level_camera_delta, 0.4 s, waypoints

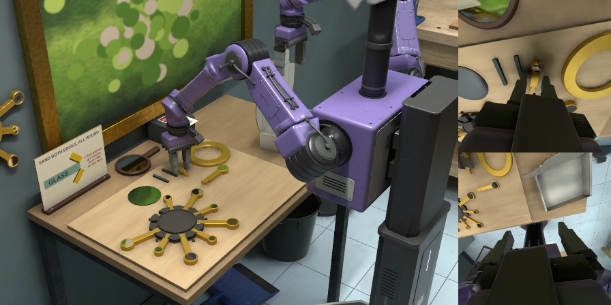R 171 701 1648, 0 100 0, 62 0 78, 94. L -154 1002 1578, 0 100 0, 83 0 56, 32. Base. Camera 1035, 0 52 86, 100 1 0

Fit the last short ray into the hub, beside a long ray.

R500500500 L501493500500501500468 B500500500
